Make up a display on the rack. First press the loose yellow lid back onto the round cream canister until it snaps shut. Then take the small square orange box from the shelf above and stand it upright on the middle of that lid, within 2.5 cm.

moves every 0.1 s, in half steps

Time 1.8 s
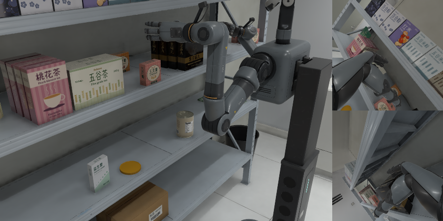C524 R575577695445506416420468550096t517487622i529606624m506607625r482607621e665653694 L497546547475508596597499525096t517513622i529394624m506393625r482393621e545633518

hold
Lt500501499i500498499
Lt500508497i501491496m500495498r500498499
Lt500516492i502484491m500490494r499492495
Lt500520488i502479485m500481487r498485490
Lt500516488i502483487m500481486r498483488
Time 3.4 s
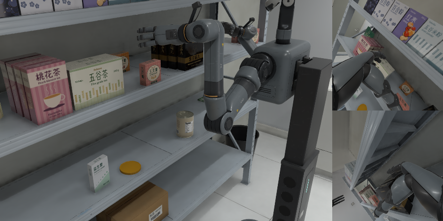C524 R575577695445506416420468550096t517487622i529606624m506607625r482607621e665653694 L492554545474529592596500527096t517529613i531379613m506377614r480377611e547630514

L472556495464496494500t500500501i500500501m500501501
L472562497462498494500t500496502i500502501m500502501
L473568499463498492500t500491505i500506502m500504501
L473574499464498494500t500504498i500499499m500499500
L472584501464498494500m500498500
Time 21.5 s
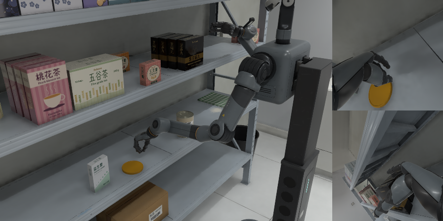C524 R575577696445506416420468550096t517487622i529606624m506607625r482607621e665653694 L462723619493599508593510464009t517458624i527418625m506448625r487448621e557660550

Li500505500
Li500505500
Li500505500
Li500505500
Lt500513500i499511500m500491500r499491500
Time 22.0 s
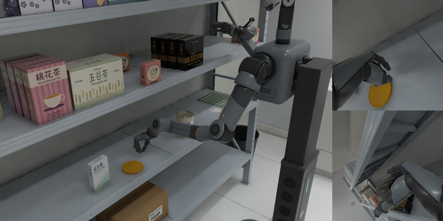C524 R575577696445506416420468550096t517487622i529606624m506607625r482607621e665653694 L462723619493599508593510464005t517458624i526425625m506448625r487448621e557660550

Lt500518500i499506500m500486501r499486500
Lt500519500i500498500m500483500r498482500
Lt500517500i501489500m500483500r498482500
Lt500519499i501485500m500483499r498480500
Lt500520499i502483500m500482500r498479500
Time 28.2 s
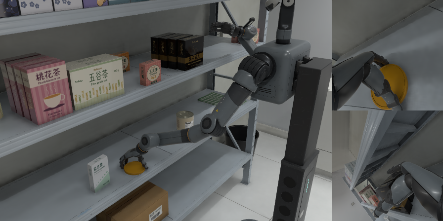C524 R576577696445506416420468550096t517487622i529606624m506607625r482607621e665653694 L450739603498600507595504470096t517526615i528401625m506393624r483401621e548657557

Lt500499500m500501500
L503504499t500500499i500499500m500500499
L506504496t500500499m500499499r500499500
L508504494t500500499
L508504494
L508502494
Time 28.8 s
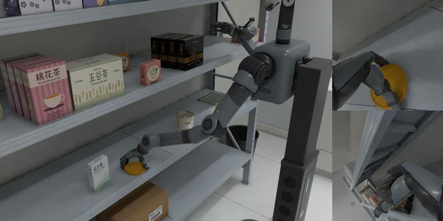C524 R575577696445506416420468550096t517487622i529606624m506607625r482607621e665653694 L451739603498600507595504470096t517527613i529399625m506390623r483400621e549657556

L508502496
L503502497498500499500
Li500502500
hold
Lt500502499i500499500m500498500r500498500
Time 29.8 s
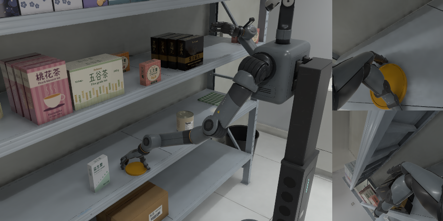C524 R575577695445506416420468550096t517487622i529606624m506607625r482607621e665653694 L452740602498600506595504470096t517529613i529392623m506383621r482395620e550658555

Li500499500r500499500
Lm500501501r500499500
Lm500502502r500499500
Lm500502501r500499500
Lm500502501r500499500
Lm500503501r500499500
Lr500499500
Lt500501499r500499500
Lt500499501m500502500r500499500
Lt500495504r500499500
Lm500501499r500499500
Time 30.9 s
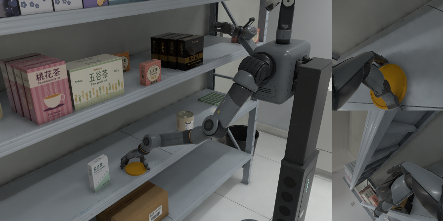C524 R575577696445506416420468550096t517487622i529606624m506607625r482607621e665653694 L452739602498600506595504470096t517528614i529393623m506386623r482391620e550658555

Lt500496502m500500499
Lt501495503m500499500
Lt501494503m500500501
Lt501494503m500502502
Lt501494503
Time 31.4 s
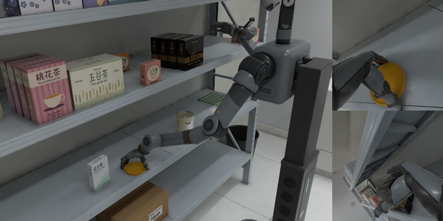C524 R576577695445506416420468550096t517487622i529606624m506607625r482607621e665653694 L452739602498600506595504470096t517521619i529392623m506385623r482390620e550658555

Li500497499
Lt500497501
Li500497499
Li500499500m500501500
Lt500497501i500504502m500505501r500502501
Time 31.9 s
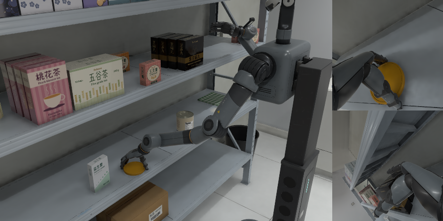C524 R575577696445506416420468550096t517487622i529606624m506607625r482607621e665653694 L452739602498600506595504470096t518518620i530389622m506386623r482390620e550658555

Lt499492503i499509503m500511502r501507501
Lm500510502
Lt499497501i500501500m500503500r500499500
Lt500490503i500501500m500502500r500501500
Lt500484505i500503501
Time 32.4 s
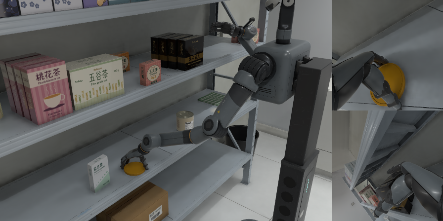C524 R576577696445506416420468550096t517487622i529606624m506607625r482607621e665653694 L452739602498600506595504470096t517518620i529395624m506391623r482394621e550658555

Lt501480506i500505502m500504501r500503501
Lr500503501
Lt501483505
Li500507502m500505501
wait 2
L500498500
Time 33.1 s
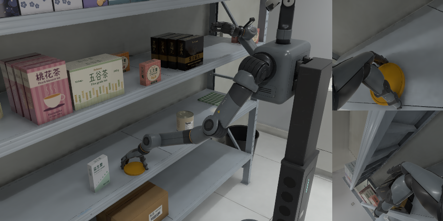C524 R576577696445506416420468550096t517487622i529606624m506607625r482607621e665653694 L453739602498600506595503470096t517517621i529395624m506390623r482393621e550658555

L502488501
L506476508499502502500
L512466515
L521462524499504502500
L529460533501506503500
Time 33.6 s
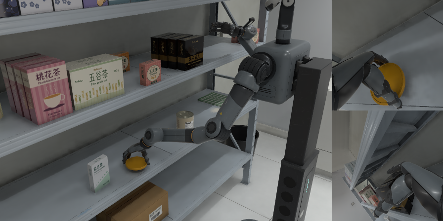C524 R575577695445506416420468550096t517487622i529606624m506607625r482607621e665653694 L456731606497600505595505468096t518516621i529395624m506390623r482393621e553658551

L538458542501508503500
L544458551501510503500
L552458560501512503500e518506489
L558458566501512504500e520508492
L563456570503512505500
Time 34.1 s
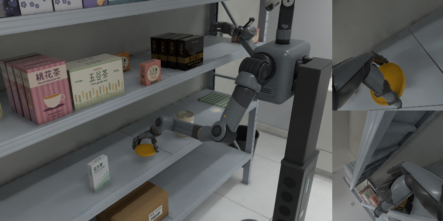C524 R575577695445506416420468550096t517487622i529606624m506607625r482607621e665654694 L469720622494600507591509459096t518516621i529395624m506390623r482393621e559661548

L567460571503512503500
L566460573503514505500
L567464571503514505500
L567466571503512503500
L567466569503512503500
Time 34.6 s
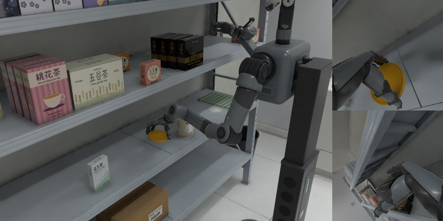C524 R575577696445506416420468550096t517487622i529606624m506607625r482607621e665654694 L487710642490599510585514449096t518516621i529395624m506390623r482393621e565664551

L569466572504512506500
L569468570504512506500e514506522
L569468570505512504500
L568468567505512504500t499485504i500506502m500506501r500504501
L564472562503510503500
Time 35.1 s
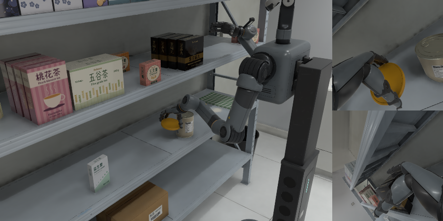C524 R575577696445506416420468550096t517487622i529606624m506607625r482607621e665653694 L505701661487598515578520440096t518516621i529394624m506390623r482393621e570666558

L557474555503510503500
L551480549505510504500
L544484540506508502500
L534486530
L528488524502504501500e493498508
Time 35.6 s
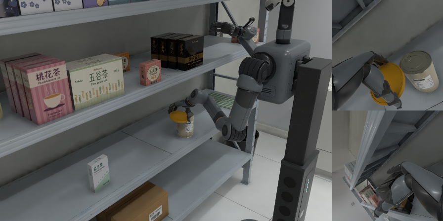C524 R575577696445506416420468550096t517487622i529606624m506607625r482607621e665653694 L517696672486597519574523436096t517516621i529394624m506390623r482393621e573667564

L518494516e483496501
hold
hold
L501500498
hold
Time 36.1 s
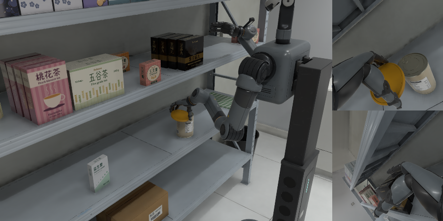C524 R575577696445506416420468550096t517487622i529606624m506607625r482607621e665653694 L518696674486597520573524436096t517516621i529394624m506390623r482393621e571667564

L506500513
L513502532499500497500e491498527
L521506551497500497500e471492541
L526508566497498497500e456484550
L527512570497498497500e450478555
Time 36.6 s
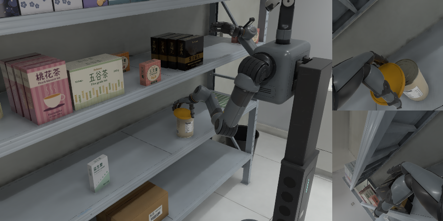C524 R575577696445506416420468550096t517487622i529606624m506607625r482607621e665654694 L523697686488598518574521436096t517516621i529394624m506390623r482393621e566665572

L524514565497500495500e454474556
L520516553497500495500e461474548
L516516541499500497500e468476540
L508518526e477482524
L502518511e484490509
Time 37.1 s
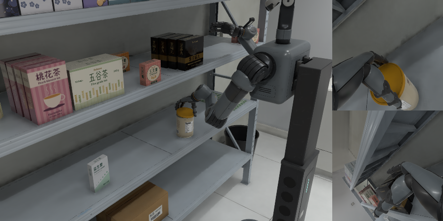C524 R575577696445506416420468550096t517487622i529606624m506607625r482607621e665653694 L527702698490598516574518436096t517516621i529394624m506390623r482393621e556659583

L497514503t501485504i500505502r500505501e491494503
L492508504e494496504
L494506506
L494504506
L494502506498500499500
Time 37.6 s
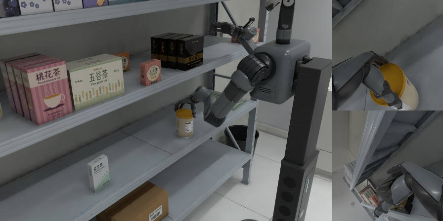C524 R576577695445506416420468550096t517487622i529606624m506607625r482607621e665653694 L525704699490598516574518436096t518517620i529395624m506391624r482394621e554658585

L492502506497500497500
L492500506496500494500
L494500504494500494500e485488514
L494502504492500491500
L495504503492500491500t499484504i501504501e480484514
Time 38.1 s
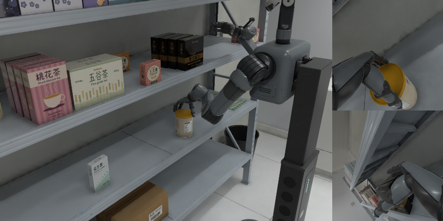C524 R575577696445506416420468550096t517487622i529606624m506607625r482607621e665653694 L524705700497599510575509435096t518517620i529395624m506391624r482394621e552655588

L497506501492500491500
L499506502494500494500
Lt498484504i501503501r500505501
L500502500i501503501
Li501503501
Li501504501r500505502
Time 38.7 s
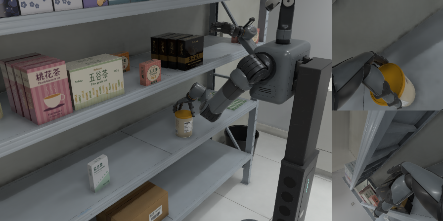C524 R575577695445506416420468550096t517487622i529606624m506607625r482607621e665653694 L524705700501600507576504435096t517517620i529395624m506391624r482394620e550654590

Li501504501r500505502
Lt500475505i501509502m500508501r500506502
L501506498503500499500t500468506i500512504m500510502r500507502
L501510498t500467505i500512503r500506502
L501518498i500512503r500507502
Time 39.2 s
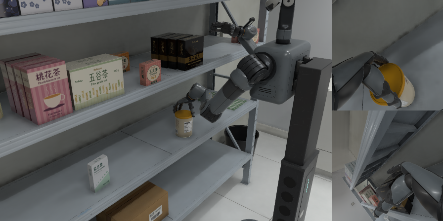C524 R576577695445506416420468550096t517487622i529606624m506607625r482607621e665653694 L524706700501600509576505435096t517516621i529395624m506390624r482393621e550654590

L501524498i500513503r500506502
L498530499t501469505i500514504m500512502r500507502
L498530499500500500500i500514504r500508502
Lt500468505i499517505m500512502r500505501
L498522499
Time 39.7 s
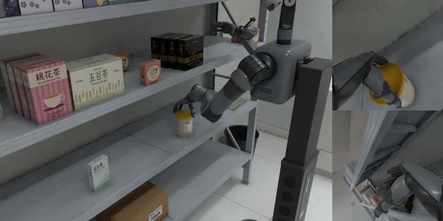C524 R576577695445506416420468550096t517487622i529606624m506607625r482607621e665653694 L524706700501600509576506435096t517515621i529394624m506389624r482392621e551654590

L498510499
L498506499
L498506499
hold
hold
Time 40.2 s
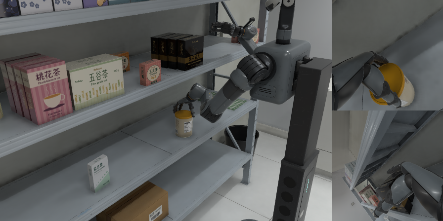C524 R576577695445506416420468550096t517487622i529606624m506607625r482607621e665654694 L524706700501600509576505435096t517515621i529395624m506390624r482392621e551654589

L499500502500500500500
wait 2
L500502500
hold
L500500500500500500500
hold
